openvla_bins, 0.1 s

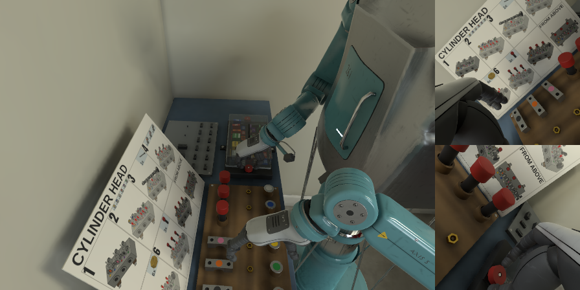R 99 67 868, 7 62 78, -99 -2 10, 19, tips 17 22 124, 15 67 126, 7 45 64. L 91 212 525, 3 77 64, 100 3 -8, 96, tips 15 12 123, 21 -106 124, 4 -106 125. Base. Camera 647, 0 -77 -64

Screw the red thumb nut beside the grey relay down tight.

128 128 128 128 128 128 46 128 128 128 128 128 128 128 128 128 128 128 128 128 128 128 255 128 128 128 128 128 128 128 128 128 128 128 128
